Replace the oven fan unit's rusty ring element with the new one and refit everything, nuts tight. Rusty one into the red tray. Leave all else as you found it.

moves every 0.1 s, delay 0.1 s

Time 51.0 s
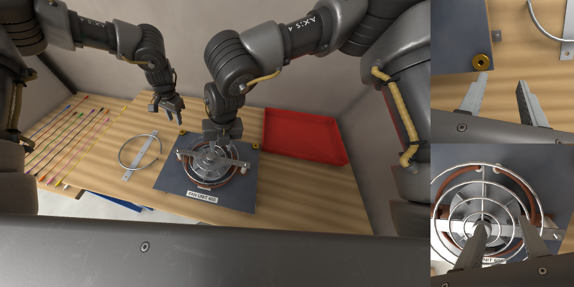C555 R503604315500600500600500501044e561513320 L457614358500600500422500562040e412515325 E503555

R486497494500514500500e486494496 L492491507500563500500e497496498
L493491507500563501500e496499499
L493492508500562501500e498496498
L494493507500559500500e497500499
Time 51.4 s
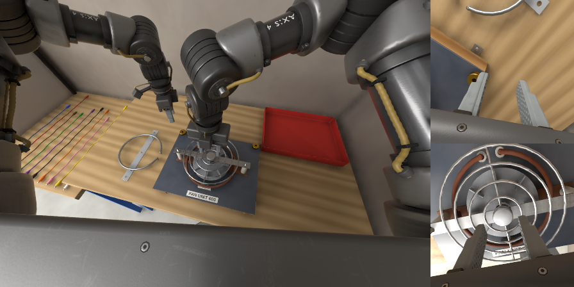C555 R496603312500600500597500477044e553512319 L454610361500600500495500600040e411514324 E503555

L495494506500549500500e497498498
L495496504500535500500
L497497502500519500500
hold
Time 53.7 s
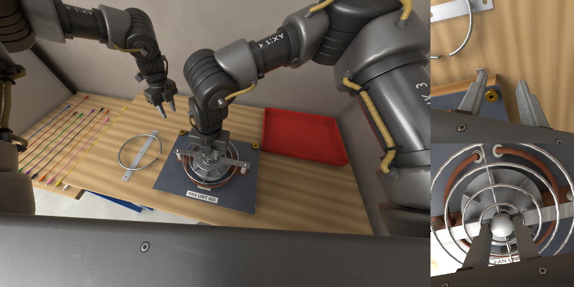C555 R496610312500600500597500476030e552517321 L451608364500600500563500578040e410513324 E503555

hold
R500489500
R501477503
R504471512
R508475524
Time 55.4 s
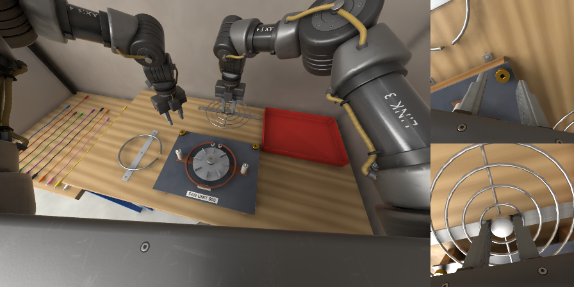C555 R516612373500600499597500476030e552524323 L462609351500600500579500561040e413511323 E503555

R503554509501500500500e492542506 L540503456500524500500
R500558503e495547506 L540503455500524500500
R499553499e496542503 L539502455499524500500
R499543499e495533501 L540502454499524500500
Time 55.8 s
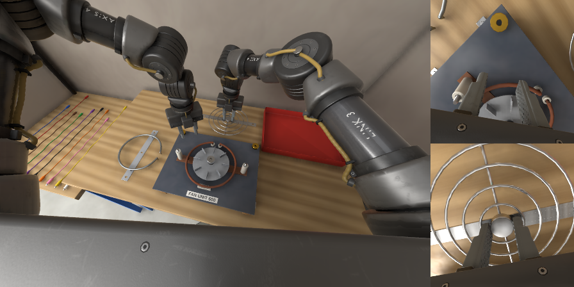C555 R517632377500600500597500476030e548540325 L477610334500600501595500533040e423509324 E503555

R499528499e495521500 L539502455500524500500
R499515499e497514498 L537502458500522500500
R499505499 L530501466500518500500
R500502499500500500514 L522502474499513500500
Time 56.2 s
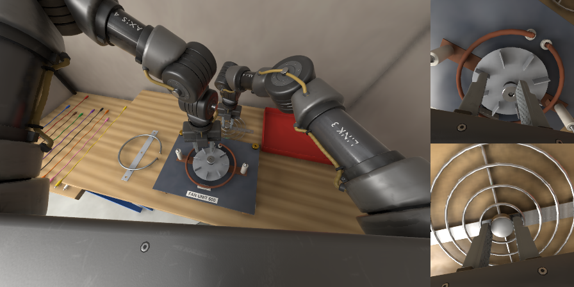C555 R517643377500600500597500476030e545551325 L493610316500600500600500499040e443507324 E503555

L511501487
hold
L500500500500500500500
hold
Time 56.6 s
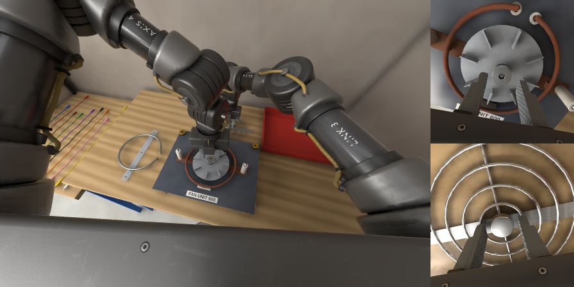C555 R517643377500600500597500476044e546551325 L496611312500600500600500493040e446507324 E503555

R500500500
hold
hold
L499500500
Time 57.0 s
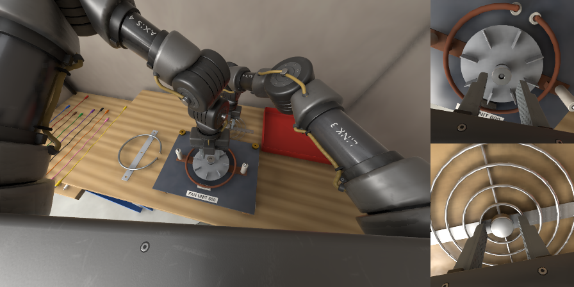C555 R517643377500600500597500476044e545551325 L496611312500600500600500493040e446507324 E503555

hold
hold
R502490498 L500504500500507500500
R507479495500500500492 L500509500500514499500
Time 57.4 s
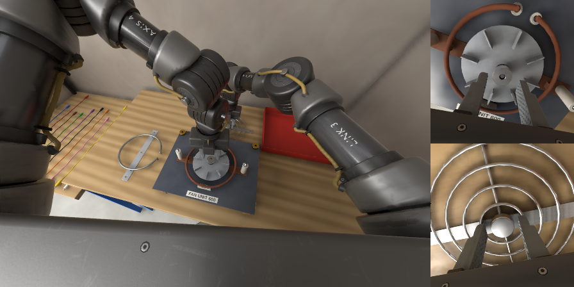C555 R517643377500600500597500476044e546551325 L496611312500600500600500493040e446507324 E503555

R518469489 L500513500500518500500
R529467481 L500513500500516500500
R537464475 L500512500500511500500
R540464473 L501509500
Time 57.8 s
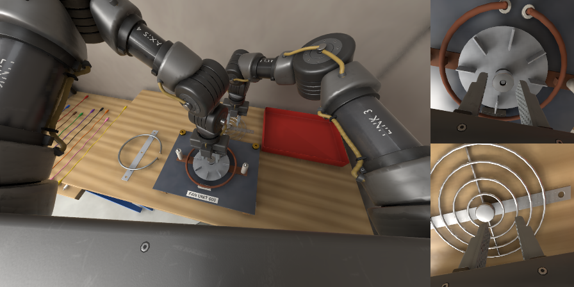C555 R525631371500600500597500476036e558541327 L496616312500600500596500471040e447510325 E503555

R540464472 L500506499
R539465472 L500502499500500500478
R539466472e549470484
R537469474 L500499500
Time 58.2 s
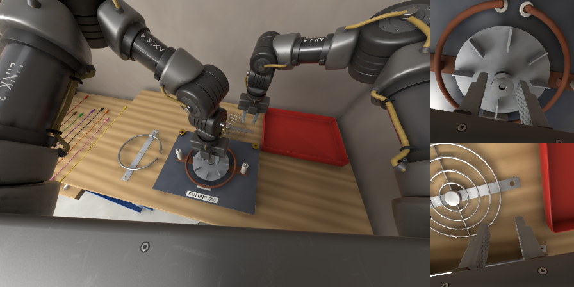C555 R540617361500600501597500476036e581528324 L496618312500600500595500469040e448513326 E503555

R531475479
R522482484
R511490492
hold
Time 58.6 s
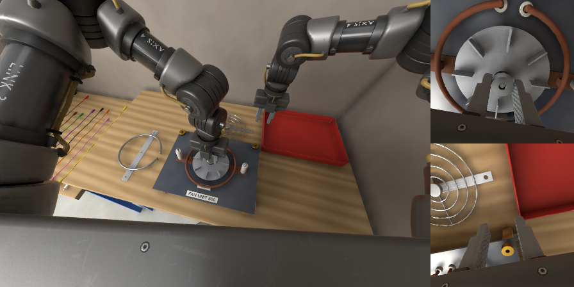C555 R551608353500600500597500476036e596520318 L496618313500600500595500469029e447513326 E503555

hold
hold
R500500499
hold
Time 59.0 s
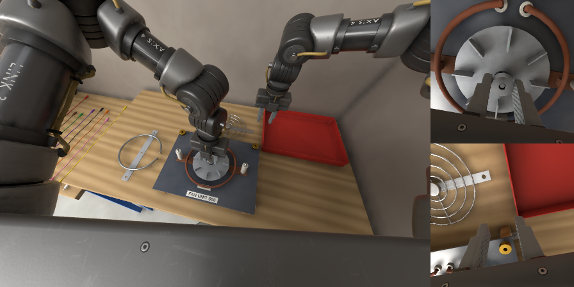C555 R551608353500600500597500476036e597519317 L496618312500600500595500469029e448513326 E503555

hold
L500500500500475500500
L500500500500451500500
L500500500500436500500e499503501
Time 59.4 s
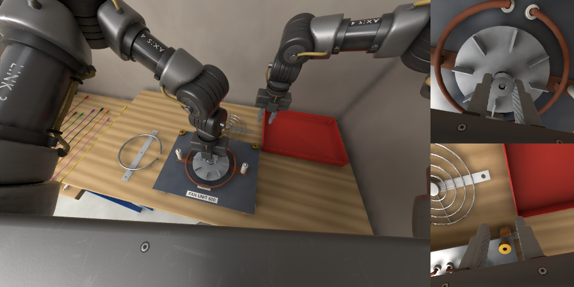C555 R551608353500600500597500476036e597519317 L496618312500600500599500488029e447513327 E503555

L500500500500434500500
L500500500500433500500
L500500500500433500500
L499500500500434500500e498504502
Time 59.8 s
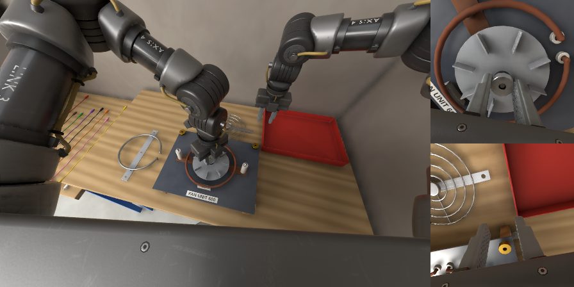C555 R551608353500600500597500476036e597519317 L496617312500600500572500569029e447514327 E503555

L499500500500434500500
L499500500500434500500
L499500500500435500500
L499500500500435500500e499503501
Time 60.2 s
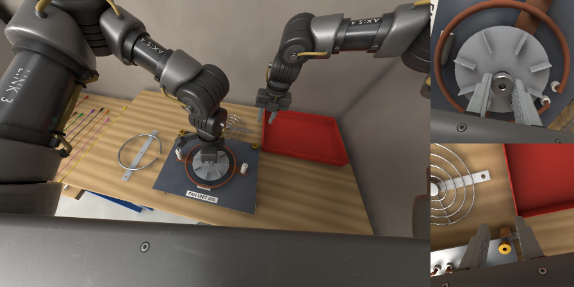C555 R551608353500600500597500476036e597519317 L496618313500600500492500600029e446517328 E503555

L499500500500434500500
L499499500500434500500
L499499500500433500500
L500499500500434500500e499504502
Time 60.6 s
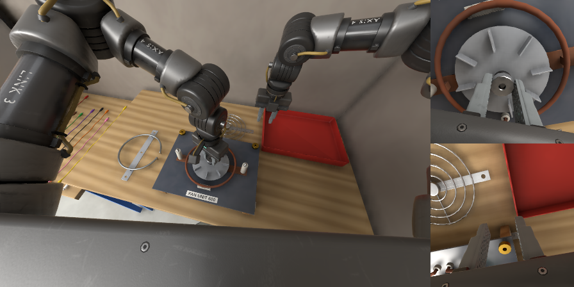C555 R551608353500600500597500476036e597519317 L496617313500600500417500556029e445518329 E503555

L500499500500434500500
L500499500500434500500
L500499500500434500500e499504501
L500499500500435500500
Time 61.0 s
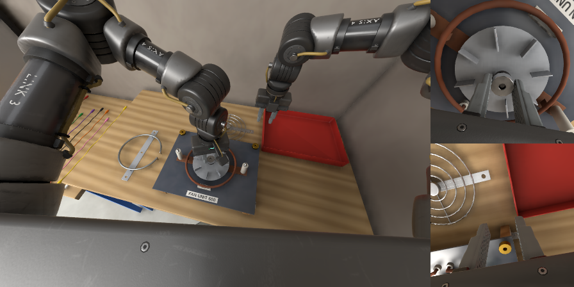C555 R551608353500600500597500476036e597519317 L496617313500600500404500470029e445521330 E503555

L500499500500435500500
L500499500500434500500e499504501
L500499500500434500500
L500499500500434500500
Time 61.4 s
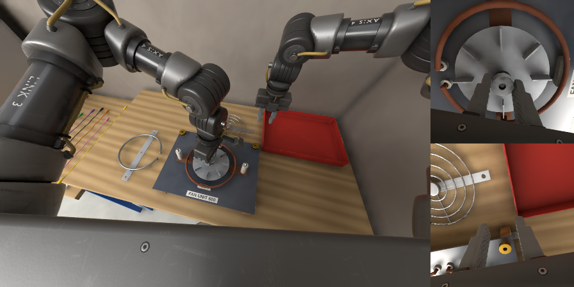C555 R551608353500600500597500476036e597519317 L496617313500600500462499408029e444523330 E503555

L500499500500438500511e498503501
L500499500500458500500
hold
hold
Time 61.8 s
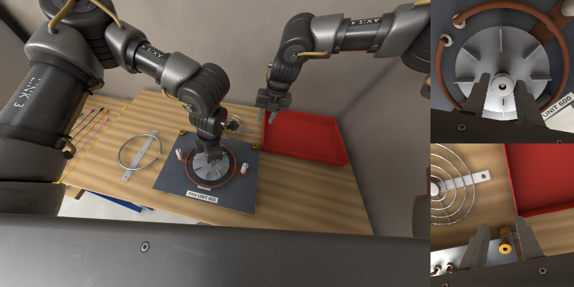C555 R551608353500600500597500476036e597519317 L496617313500600500530500405040e444524331 E503555

L500500500500504500500
L500501499500525500500
L500500499500548500500
L500500499500562500500
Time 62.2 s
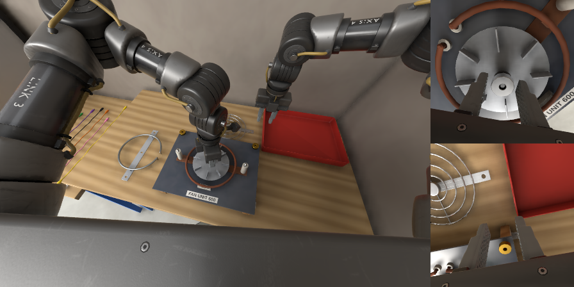C555 R551608353500600500597500476036e597519317 L496617312500600500511500401040e444524331 E503555

L500500500500565500500e502493498
L500500500500566500500
L500500500500566500500
L500500500500566500500
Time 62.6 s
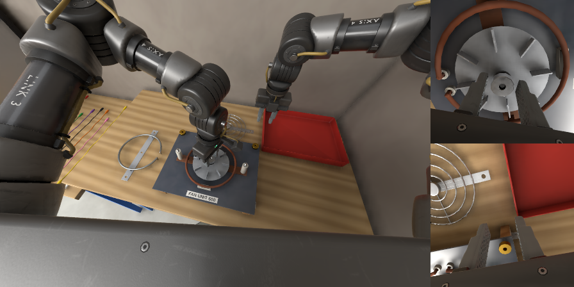C555 R551608353500600500597500476036e597519317 L496617312500600500431499428040e444522330 E503555

L499500500500565500500e501493498
L499500500500566500500
L500500500500566499500
L500499500500566499500
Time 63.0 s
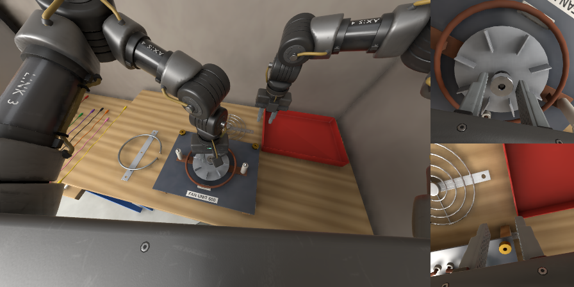C555 R551608353500600500597500476036e597519317 L496617312499600500400499509040e445520329 E503555

L500499500500565500500e503493497
L500500500501565500500
L500500500500566500500
L500500500500566500500
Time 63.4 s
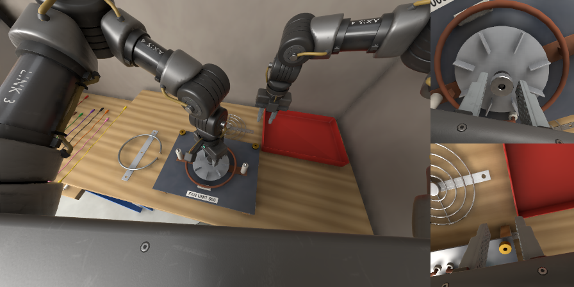C555 R551608353500600500597500476036e597519317 L496617313500600500444500583040e446518329 E503555

L500500500500565500500e502493497
L500500500500565500500
L500499500500565500500
L500499499500566500500
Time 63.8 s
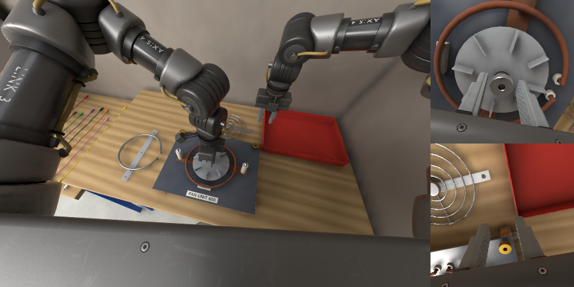C555 R551608353500600500597500476036e597519317 L496617313500600500529500596040e446516328 E503555

L500500500500566500500e502494498
L499500500500566500500
L500500500500566500500
L500500499500566500500
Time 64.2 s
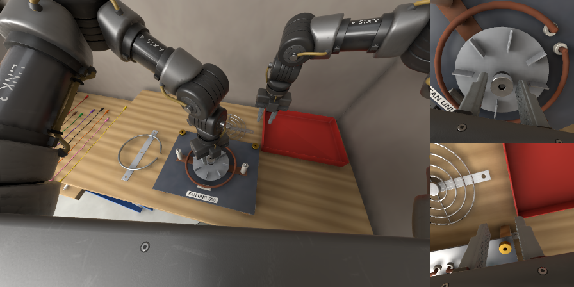C555 R551608353500600500597500476036e597519317 L496617313500600500593500538040e447514327 E503555

L500500500500562500484e504493496
L500500500500541500500
L500500500500518500500
L500500499500504500500
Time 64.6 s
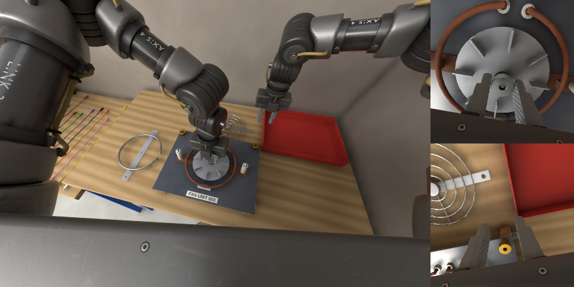C555 R551608353500600500597500476036e597519317 L496617313500600500595500470029e448512326 E503555

hold
hold
L500500499500475500494
L500500499500450500500
L500500500500436500500
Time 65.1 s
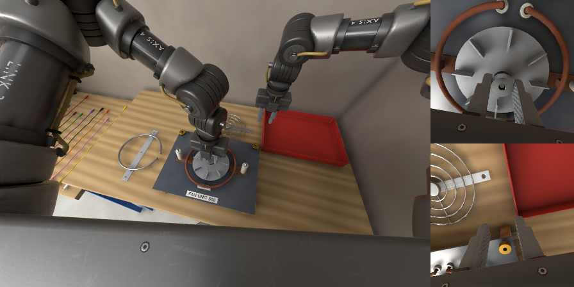C555 R551608353500600500597500476036e597519317 L496617312500600500598500478029e448512326 E503555

L500500500500435500500
L500500500500434500500e498503502
L500500500500434500500
L499500500500434500500
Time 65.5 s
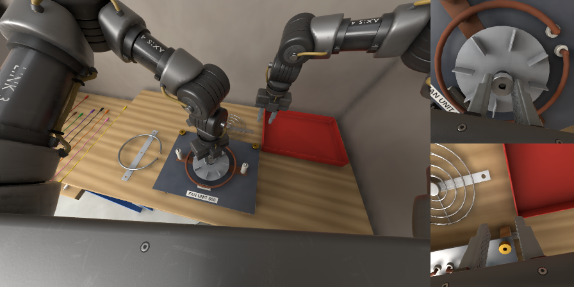C555 R551608353500600500597500476036e597519317 L496617312500600500579500561027e447514327 E503555

L499500500500434499500
L499500500500434499500e496504502
L499500500500434500500
L499500500500434500500
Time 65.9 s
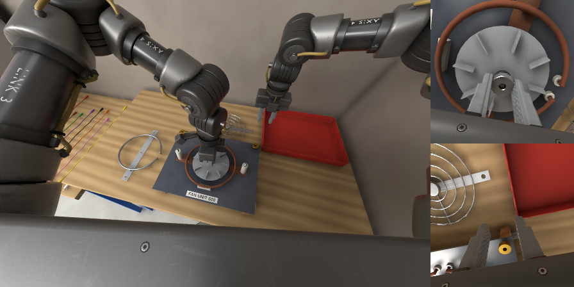C555 R551608353500600500597500476036e597519317 L496617312500600500503500600027e445516328 E503555

L499500500500434500500
L499500500500434500500e500504501
L499499500500434500500
L499499500500435500500
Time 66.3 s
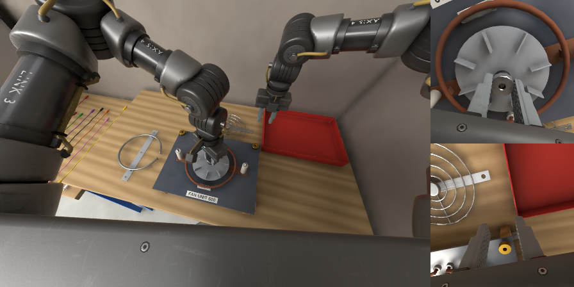C555 R551608353500600500597500476036e597519317 L496617313500600500424500565027e445518329 E503555

L500499500500434500500
L500499500500434500500e498504502
L500499499500434500500
L500499499500434500500
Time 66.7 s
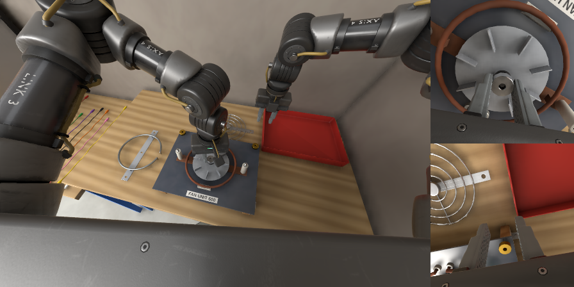C555 R551608353500600500597500476036e597519317 L496617313500600500402500482027e445521330 E503555

L500499500500434500500e499503501
L500499500500434499500
L500499500500435499500
L500499500500434500500e499504501
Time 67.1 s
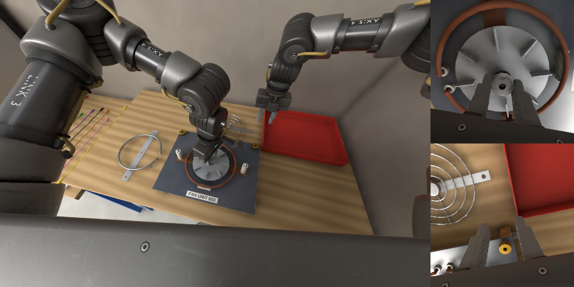C555 R551608353500600500597500476036e597519317 L496617313500600500452500412027e444522330 E503555

L500499500500438500512
L500499500500458500500
hold
hold
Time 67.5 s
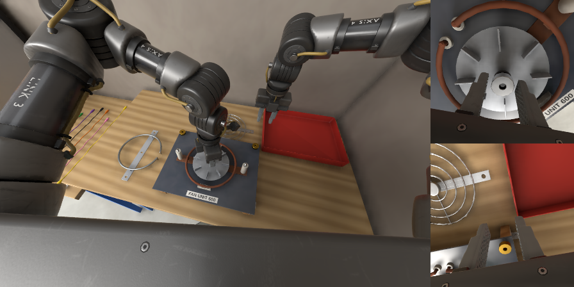C555 R551608353500600500597500476036e597519317 L496617313500600500528500404039e443524331 E503555

L500501500500504500500
L500500500500525500500
L500500499500548500500e501496499
L500500499500562500500
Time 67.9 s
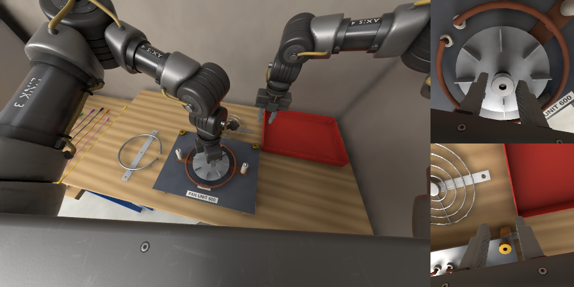C555 R551608353500600500597500476036e597519317 L496617313500600500520500402039e443524331 E503555

L500500499500565500500e502493498
L500500500500566500500
L500499500500567500500
L500500500500566500500e502494498
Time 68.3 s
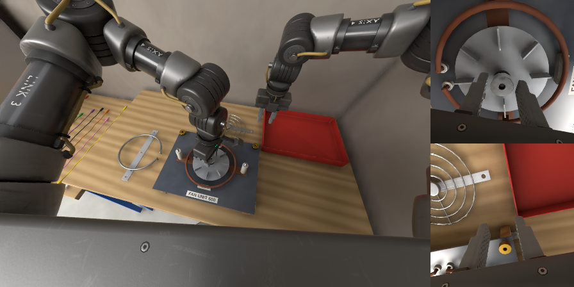C555 R551608353500600500597500476036e597519317 L496617312500600500439500421039e444522330 E503555

L500500500500565500500
L500500500500566500500
L500500500500566500500
L500500500500565500500e501493498
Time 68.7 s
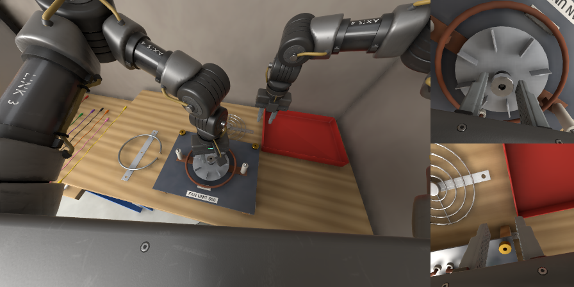C555 R551608353500600500597500476036e597519317 L496617312500600500400500498039e445520329 E503555

L500500500500565500500
L500499500500566500500
L500499500500566499500
L499500500500566499500e500492497
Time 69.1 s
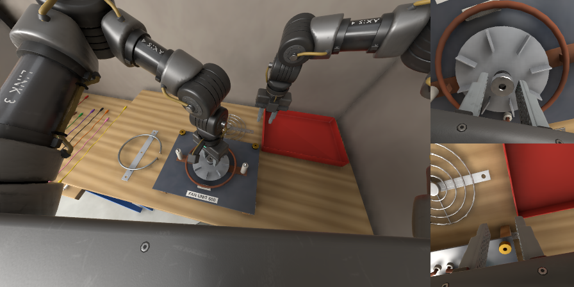C555 R551608353500600500597500476036e597519317 L496617312499600500435500576039e446518329 E503555

L499500500500566500500
L500500500500566500500
L501500499500565500500
L500500500500566500500
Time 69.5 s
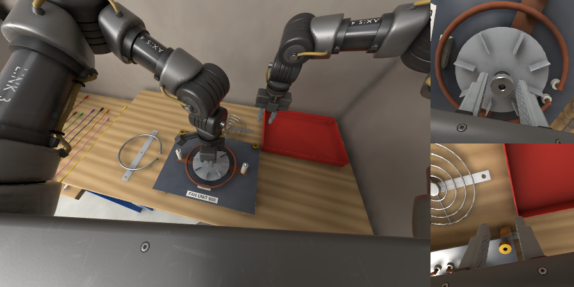C555 R551608353500600500597500476036e597519317 L496617313500600500529500596039e446515328 E503555

L499500500500566500500
L499500500500566500500e502493497
L500500500500566500500
L501499500500566500500
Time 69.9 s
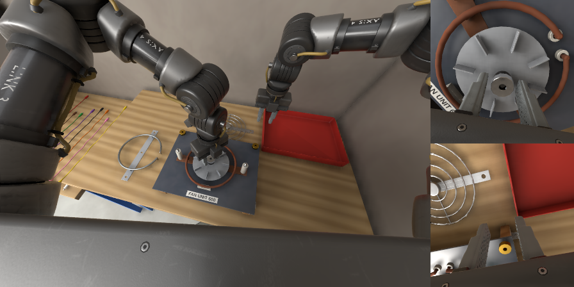C555 R551608353500600500597500476036e597519317 L496617312500600500588500548039e447514327 E503555

L500500500500561500485
L500500500500541500500
hold
hold
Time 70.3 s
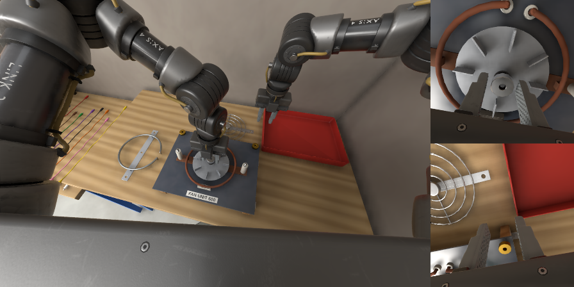C555 R551608353500600500597500476036e597519317 L496617313500600500596500472035e447513326 E503555

hold
L500499500500500500500
L500499500500500500494
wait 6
L500498500500475500500e500498499
L500498500500451500500
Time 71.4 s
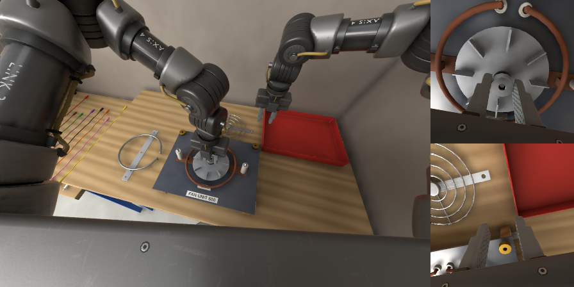C555 R551608353500600500597500476036e597519317 L496617313500600500595500469029e447513326 E503555

L500498500500436500500
L500498500500435500500
L500498500500434500500e498502501
L500498500500435500500
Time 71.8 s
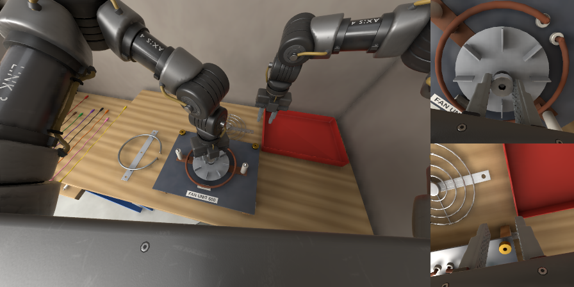C555 R551608353500600500597500476036e597519317 L496617312500600500591500542029e447514327 E503555

L500498500500434500500
L500498500500433500500
L500498500500434500500e498502501
L500498500500434500500
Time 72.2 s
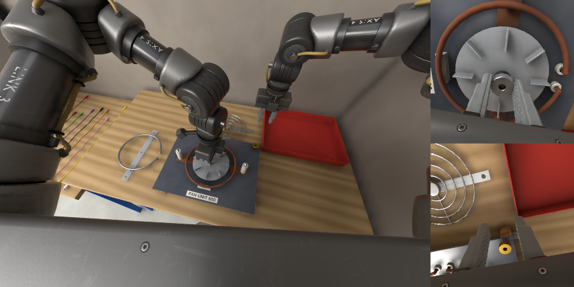C555 R551608353500600500597500476036e597519317 L496617312500600500525500597029e446516328 E503555

L500498500500434500500
L500498500500434500500
L500498500500434500500e499502501
L500498500500434500500
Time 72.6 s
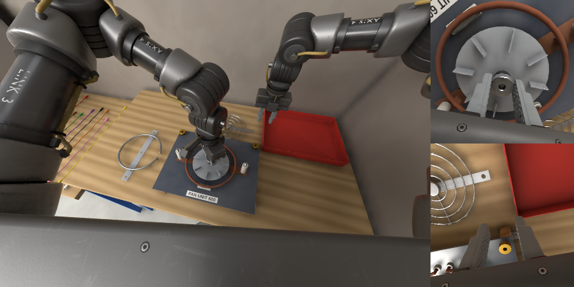C555 R551608353500600500597500476036e597519317 L496617312500600500440500580029e445518329 E503555

L500498500500435500500
L500498500500434500500
L500498500500434500500e499502501
L500498500500433500500
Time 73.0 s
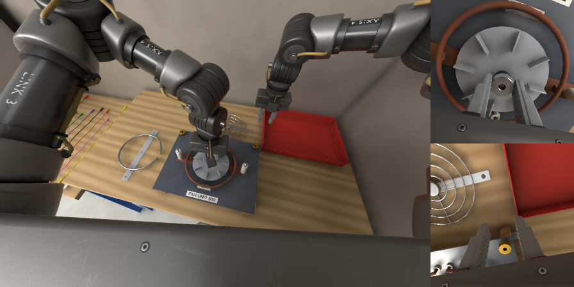C555 R551608353500600500597500476036e597519317 L496617312500600500400500505029e444520329 E503555

L500498500500434500500
L500498500500435500500
L500498500500435500500e499502500
L499498500500434500500
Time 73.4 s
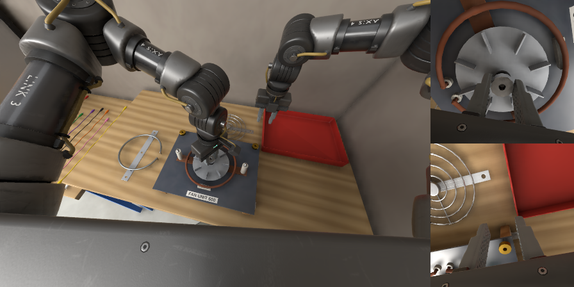C555 R551608353500600500597500476036e597519317 L496617312500600500443500418029e444523330 E503555

L499498500500434500500
L499498500500438500510
L499498500500459500500e500500500
L499498500500482500500
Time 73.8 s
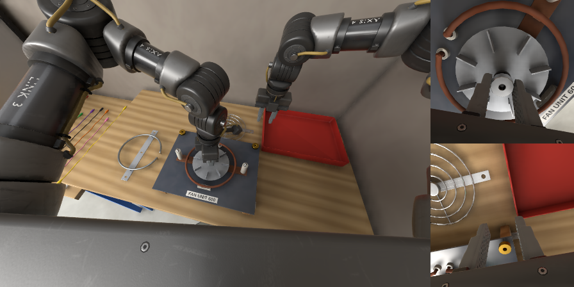C555 R551608353500600500597500476036e597519317 L496617312500600500516500401029e443524331 E503555

hold
L500500499500504500500
L501500499500525500500
L500500500500548500500
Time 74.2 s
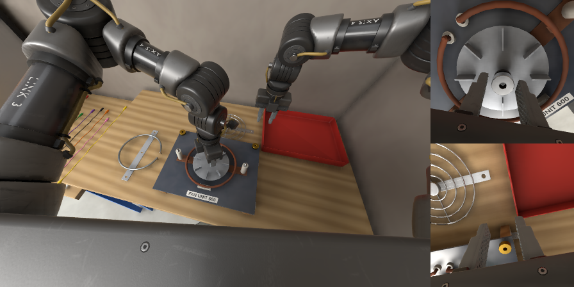C555 R551608353500600500597500476036e597519317 L496616313500600500530500405039e443523331 E503555

L500500500500562500500e502495498
L500500500500565500500
L500500500500565500500
L500500499500566500500e502494498
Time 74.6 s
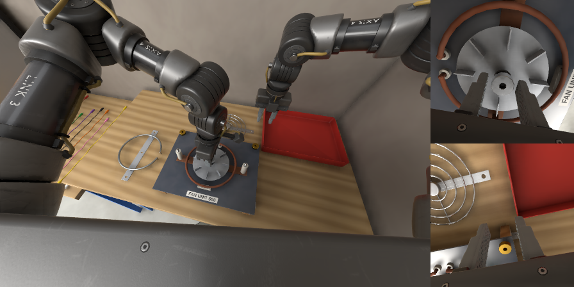C555 R551608353500600500597500476036e597519317 L496616313500600500458500409039e444522330 E503555

L500500500500566500500
L500500500501566500500
L500500500500565500500
L500499500500566500500e502493497
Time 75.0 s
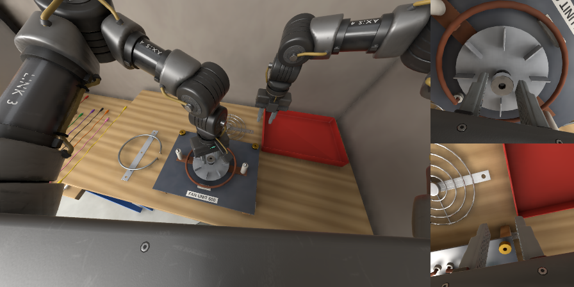C555 R551608353500600500597500476036e597519317 L496617313500600500403500475039e444520330 E503555

L500499500500566500500
L500500500501567500500
L500500499500566500500
L500500500500566500500e502494498
